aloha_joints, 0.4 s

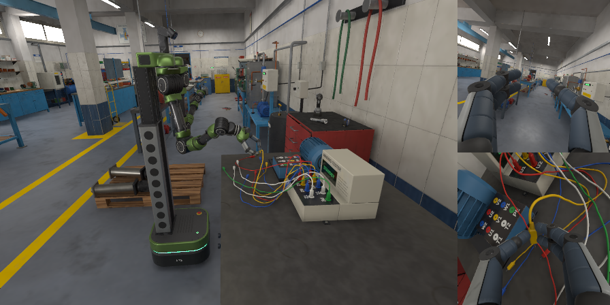R joints 44 9 115 48 -70 98, 556 -548 1088, 59 -39 -70, -76 -56 -33, 7, tips 0 -13 144, 12 10 147, -12 11 146. L joints 70 -8 136 -141 18 -134, 206 691 1328, -18 89 42, 98 15 11, 40, tips 0 29 146, 12 -28 147, -12 -28 146. Torso joints 682. Base. Camera 336 -1722 1531, 5 94 -35, 100 -7 -3
[1.222, -0.143, 2.375, -2.461, 0.319, -2.343, 0.32, 0.000, 0.029, 0.146, 0.012, -0.028, 0.147, -0.012, -0.028, 0.146, 0.771, 0.162, 2.010, 0.843, -1.226, 1.706, 0.06, 0.000, -0.013, 0.144, 0.012, 0.010, 0.147, -0.012, 0.011, 0.146, 0.682, 0.000, 0.000, 0.000]

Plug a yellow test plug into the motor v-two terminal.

[1.221, -0.143, 2.375, -2.462, 0.319, -2.343, 0.32, 0.000, 0.029, 0.145, 0.012, -0.028, 0.147, -0.012, -0.029, 0.146, 0.656, 0.251, 1.739, 1.131, -0.935, 0.939, 0.00, 0.000, 0.005, 0.135, 0.012, -0.008, 0.139, -0.012, -0.004, 0.139, 0.682, 0.000, 0.000, 0.000]
